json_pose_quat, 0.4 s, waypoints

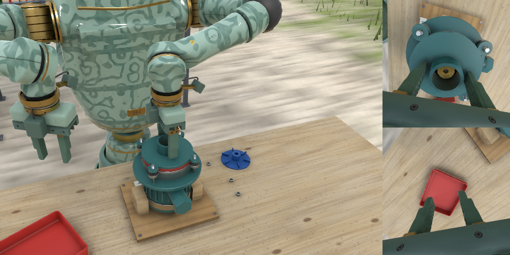R 457 -253 243, -1 0 -100, 53 85 -1, 42. L 458 -3 203, 1 0 -100, 100 -1 1, 64. Base. Camera 1072 -221 720, -74 34 -58, 39 92 4
{"right": {"position": [0.457, -0.253, 0.243], "rotation": [0.004, -0.273, -0.962, 0.003], "gripper": 0.042}, "left": {"position": [0.458, -0.003, 0.203], "rotation": [0.005, 0.711, 0.703, 0.006], "gripper": 0.064}, "base": [0.000, 0.000, 0.000]}

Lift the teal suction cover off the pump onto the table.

{"left": {"position": [0.458, -0.003, 0.204], "rotation": [0.004, 0.711, 0.703, 0.005], "gripper": 0.016}}
